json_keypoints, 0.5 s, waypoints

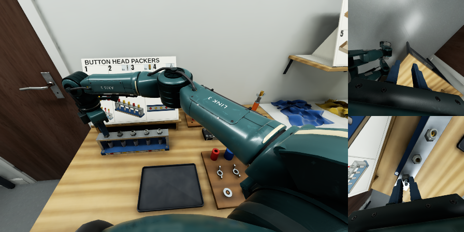R 564 19 115, 1 -3 -100, -97 -26 -1, 16. L 330 330 238, 1 1 -100, 100 0 1, 29. Base. Head -30 39. Camera 103 -43 490, 67 -39 -63, -51 -86 0
{"right": {"points": [561.8, 22.3, 235.4, 581.0, 24.0, 115.6, 546.1, 14.7, 115.3]}, "left": {"points": [328.9, 329.0, 357.6, 354.2, 329.7, 237.7, 304.8, 329.8, 237.4]}, "base": [0.0, 0.0, 0.000], "head": [-0.530, 0.680]}

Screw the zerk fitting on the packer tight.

{"right": {"points": [562.5, 22.3, 235.3, 566.8, 37.5, 115.0, 561.3, 1.8, 115.7]}, "left": {"points": [328.9, 328.8, 357.6, 354.2, 329.5, 237.8, 304.8, 329.6, 237.5]}, "base": [0.1, 0.0, 0.000]}
